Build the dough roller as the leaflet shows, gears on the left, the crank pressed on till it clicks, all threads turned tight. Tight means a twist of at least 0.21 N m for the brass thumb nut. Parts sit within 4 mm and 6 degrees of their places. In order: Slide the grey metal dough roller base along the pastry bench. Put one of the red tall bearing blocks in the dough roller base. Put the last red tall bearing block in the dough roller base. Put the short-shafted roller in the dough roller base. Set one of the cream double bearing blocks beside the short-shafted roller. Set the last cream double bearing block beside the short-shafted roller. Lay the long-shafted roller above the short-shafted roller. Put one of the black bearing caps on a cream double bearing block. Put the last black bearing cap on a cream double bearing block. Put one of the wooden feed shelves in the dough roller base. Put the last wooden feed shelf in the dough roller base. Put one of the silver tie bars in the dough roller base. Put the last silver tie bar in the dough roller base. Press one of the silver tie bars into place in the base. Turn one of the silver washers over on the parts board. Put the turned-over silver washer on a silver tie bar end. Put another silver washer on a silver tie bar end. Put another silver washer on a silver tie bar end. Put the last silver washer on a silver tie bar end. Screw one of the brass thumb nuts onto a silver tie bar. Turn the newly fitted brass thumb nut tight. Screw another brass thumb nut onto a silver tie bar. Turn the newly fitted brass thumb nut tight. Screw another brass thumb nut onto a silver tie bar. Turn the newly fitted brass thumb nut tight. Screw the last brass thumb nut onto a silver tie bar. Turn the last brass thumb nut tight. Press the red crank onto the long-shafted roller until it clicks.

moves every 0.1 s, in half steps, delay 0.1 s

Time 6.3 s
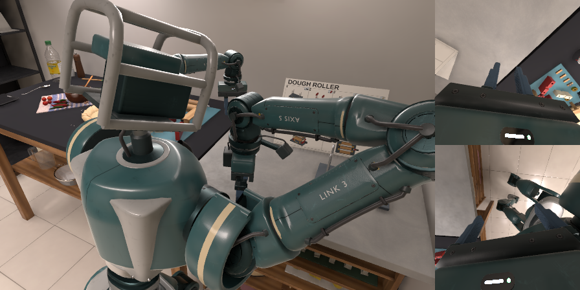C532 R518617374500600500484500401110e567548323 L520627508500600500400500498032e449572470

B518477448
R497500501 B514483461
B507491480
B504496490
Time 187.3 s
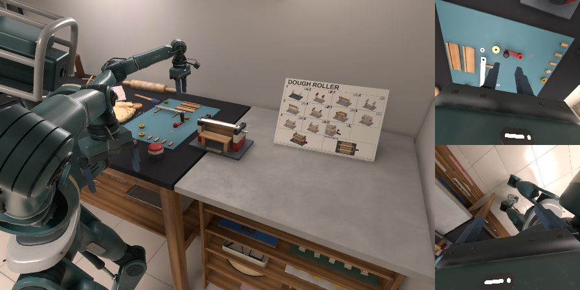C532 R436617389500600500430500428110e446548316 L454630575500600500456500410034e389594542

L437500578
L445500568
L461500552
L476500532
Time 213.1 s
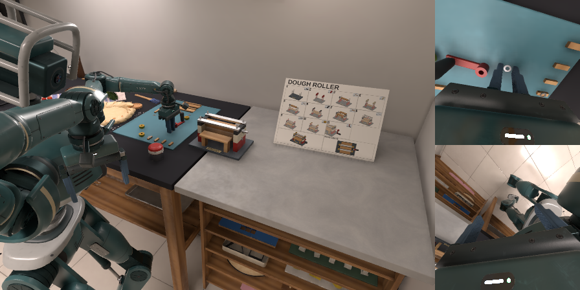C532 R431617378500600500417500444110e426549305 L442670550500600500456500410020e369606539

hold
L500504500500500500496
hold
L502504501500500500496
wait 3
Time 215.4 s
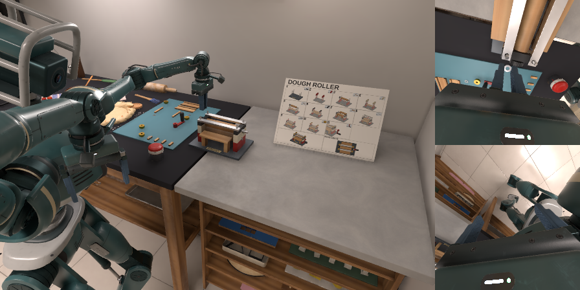C532 R431617378500600500417500444110e426549305 L485636540500600500454500411015e411600540

L517494498
hold
hold
L500502500
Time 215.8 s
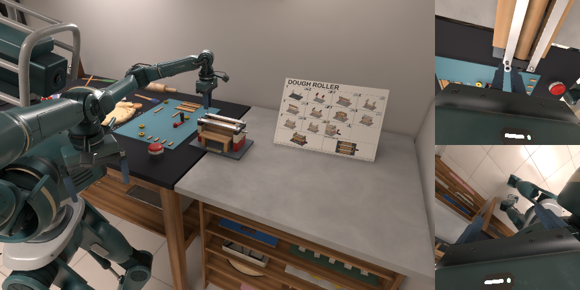C532 R431617378500600500417500443110e426549305 L488634540500600500454500411015e415599538

hold
hold
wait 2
Re504488502 L502510501e499492502
L502518501
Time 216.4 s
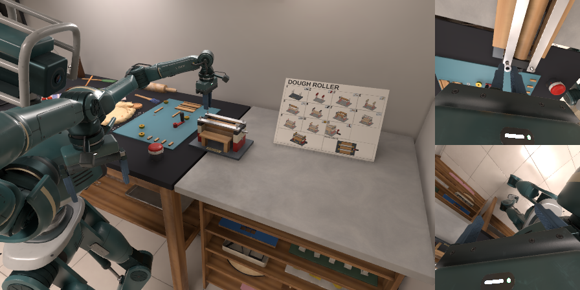C532 R431617378500600500417500444110e426549305 L488635540500600500454500411015e415599538

L501520503501500503496
L499518502
L500512500500500500500
L500510500
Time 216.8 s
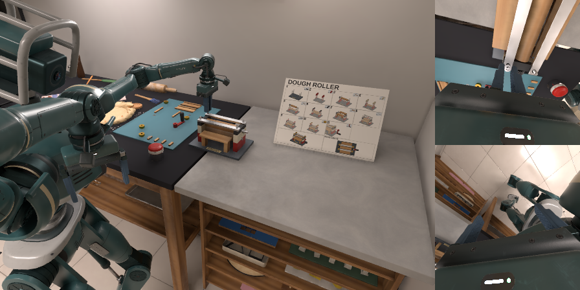C532 R431617378500600500417500443110e426548305 L488638540499600500454500411014e415598538

L500510500
hold
hold
hold
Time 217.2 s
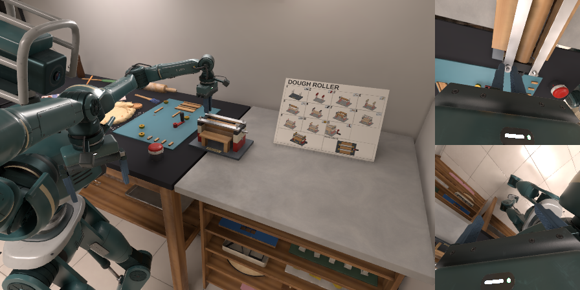C532 R431617378500600500418500443110e426548305 L488639540500600500454500411014e415598538

L500502500500500500497
L500500500500500500497
hold
hold
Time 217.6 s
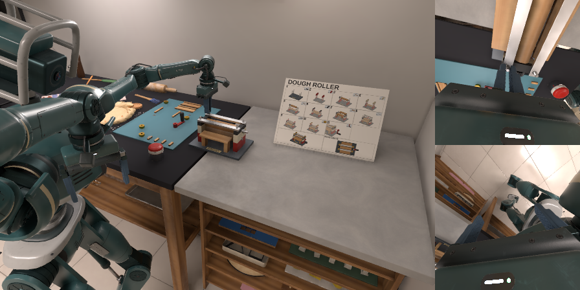C532 R431617378500600500417500443110e426548305 L488640540499600500454500411009e415599538

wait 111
L500500500
hold
L501500498
L505500496
L507502495
L511502492
L514504492
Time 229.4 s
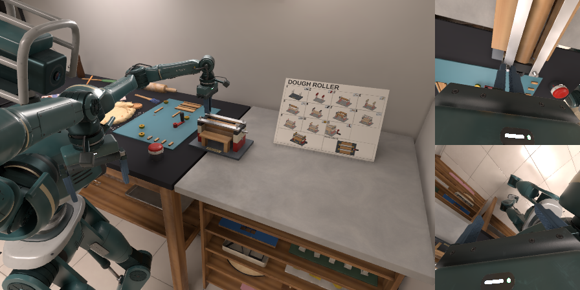C532 R431617379500600500418500443110e426548305 L488640540499600500455500411009e415598538

L516504491
L517504489
L516502491
hold
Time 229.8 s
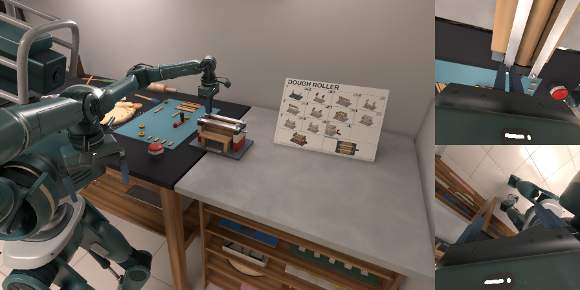C532 R431617379500600500418500443110e426548305 L490640539498600501455500411009e417598538

L515502492
hold
hold
hold
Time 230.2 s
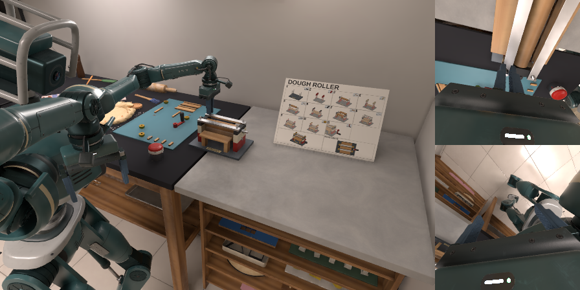C532 R431617378500600500417500444110e426548305 L491640538499600501454500411005e418598537

L498500499500500500497
hold
L498500499
hold
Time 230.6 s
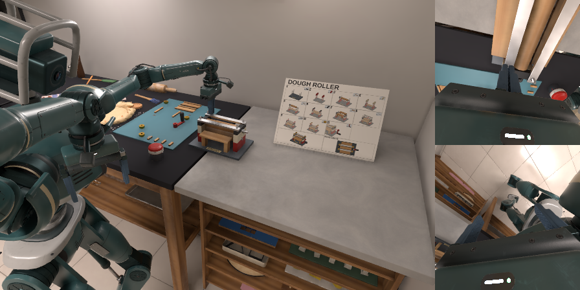C532 R431617379500600500417500444110e426548305 L492640538499600501454500411001e419598537

hold
L495480497
L492464498
L482458495497500501500
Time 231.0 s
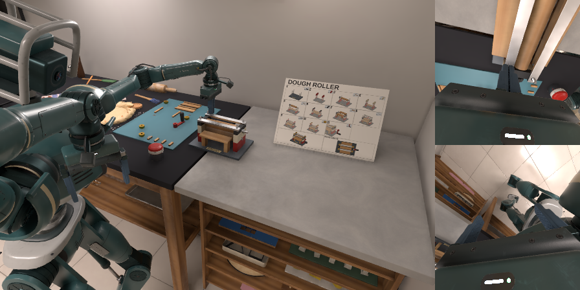C532 R431617379500600500417500443110e426548305 L492639539499600501454501411001e419598537

L468466496495500502500
L441482504493500505500
L418498508490500506500
L407502509488498505500
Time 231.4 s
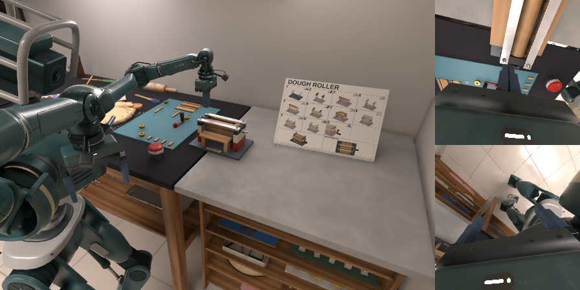C532 R431617378500600500417500443110e426548305 L485632538498600498454497411001e413597539

L402502508488500505500
L403504507490500506500
L403506507489500508500
L409520508489500508500
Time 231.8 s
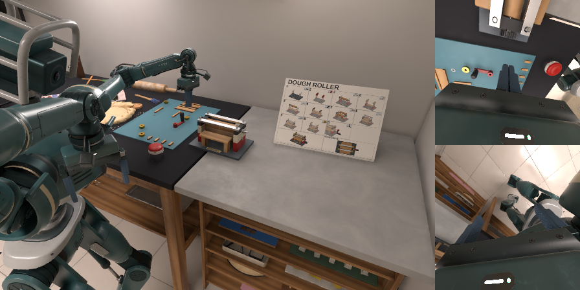C532 R431617378500600500418500443110e426548305 L464633540495599490455489412001e395601542

L419538506490500506500
L451560503494500503500e445512493
Re498502499 L478578502e468512496
L495586502
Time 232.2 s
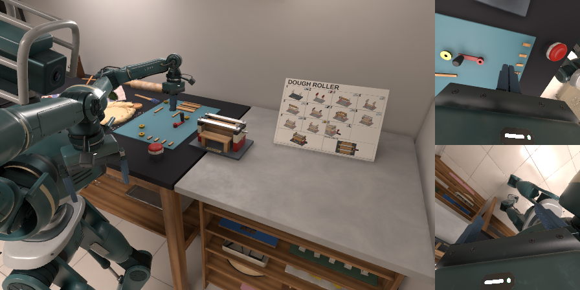C532 R431617379500600500417500444110e426548305 L448641542491598484455482412001e380603541

L500584500
L500578500
L500566500
L500548500
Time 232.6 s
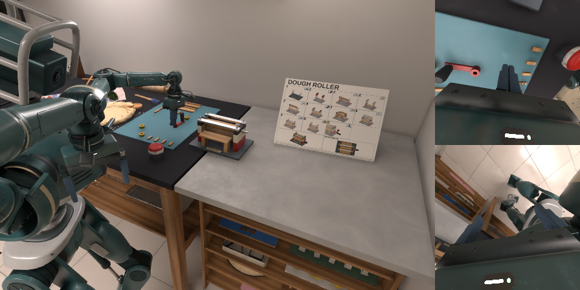C532 R431617379500600500417500444110e426548305 L447659542491598483455481413001e378604541

L500532500
L502524501
L502520501
hold
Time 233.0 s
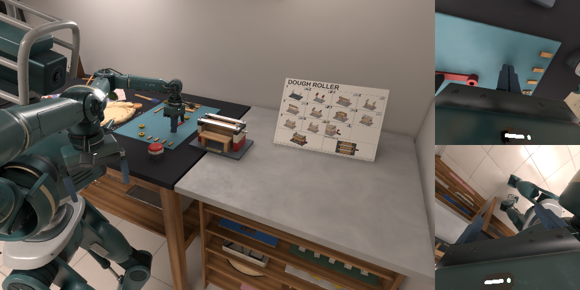C532 R431617378500600500417500443110e426548305 L447667542491598484455481413001e378603541

hold
L500500500
hold
L500500500498500499533
hold
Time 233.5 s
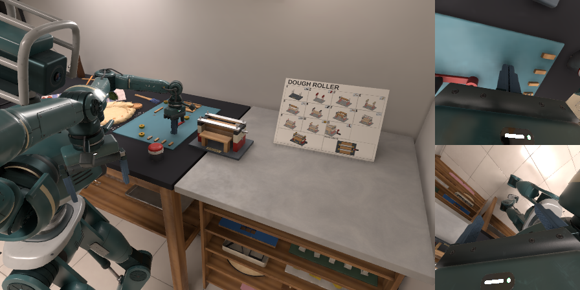C532 R431617378500600500417500443110e426548305 L447669542491598484455481413001e379603541

L500500500500500500500
hold
hold
hold
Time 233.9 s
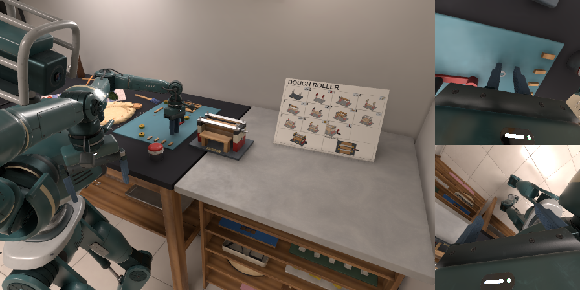C532 R431617378500600500417500443110e426548305 L447669542491598483455481413030e378603541

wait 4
L500498500
hold
hold
hold
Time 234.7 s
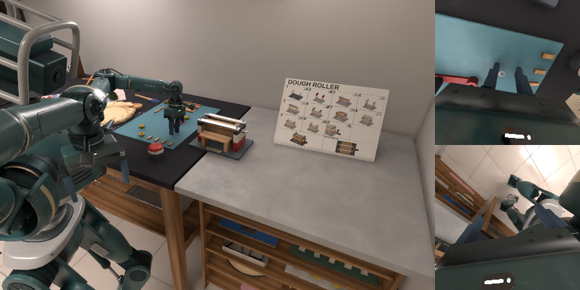C532 R431617378500600500417500443110e426548305 L447669542491598483455481413034e378603541

L496486503504500497492
L493472505509500496500
L489468512515498492500
Re500498500 L486474517520498488500e462508491
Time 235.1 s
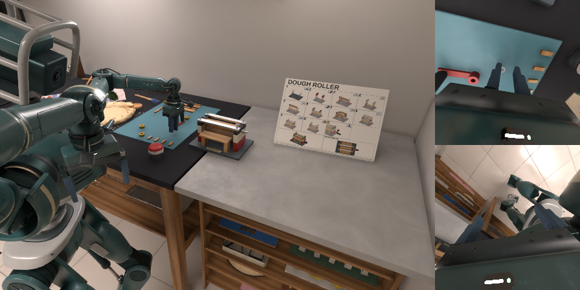C532 R431617379500600500417500443110e426548305 L446665543493599488455486412026e376603541

L487484516517498489500
L492490511513498493500
hold
hold
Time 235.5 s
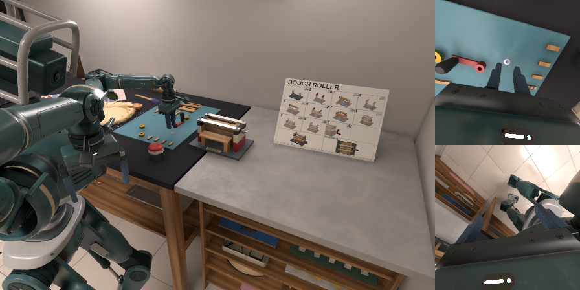C532 R431617378500600500418500443110e426548305 L444661546500600499456499410026e369604539

hold
L499516502
L499532502502500501500
L499534502
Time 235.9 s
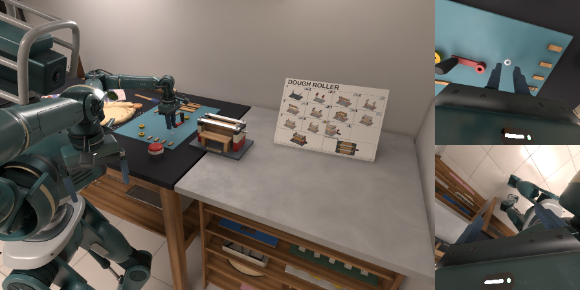C532 R431617378500600500418500443110e426548305 L444664546500600499456499410026e369604539

L500528500
L500522500
L502520501
hold
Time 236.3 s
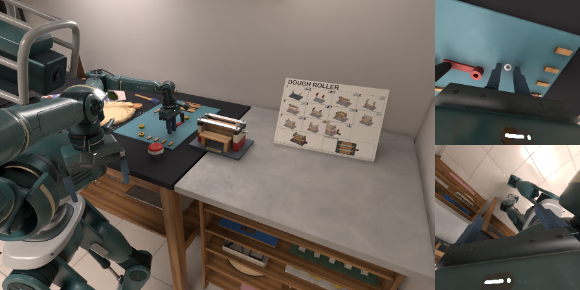C532 R431617378500600500418500443110e426548305 L444670546500600500456500410026e370604539

hold
L500502500
hold
L500502500500500500496
hold
L500502500500500500496
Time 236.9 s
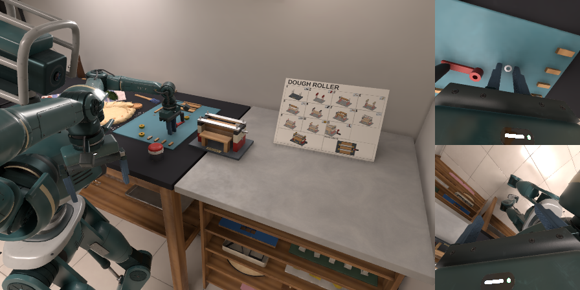C532 R431617378500600500417500443110e426548305 L444670546500600500456500410022e370603539

hold
L500502500500500500496
hold
L500502500500500500496
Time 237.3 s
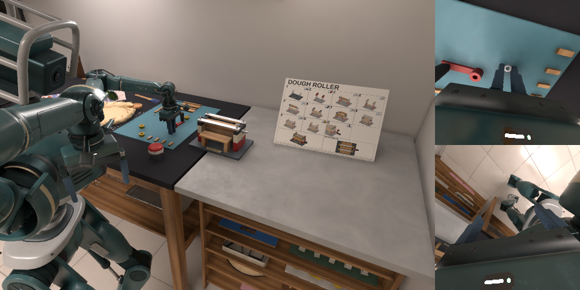C532 R431617378500600500418500443110e426548305 L444670546500600500456500410015e370604539

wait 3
L499480502
L499454502
L498432499e495508497
L502418496
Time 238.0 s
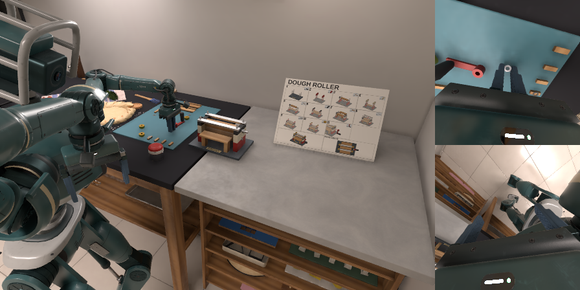C532 R431617379500600500417500443110e426548305 L444666546500600500456500410014e369603539

L520412488
L542414477
L567432464
L586452455500502500500
